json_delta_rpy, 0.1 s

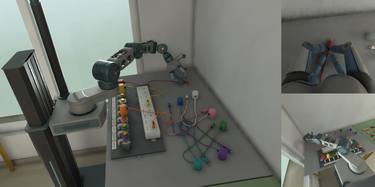R 716 320 18, 46 -32 -83, -80 -55 -23, 28, tips 0 -25 156, 21 0 155, 0 22 155, -22 0 155. Base. Camera 291 -1046 782, 7 85 -52, 98 -14 -10

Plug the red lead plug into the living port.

{"arm": {"grip": 0.23}}
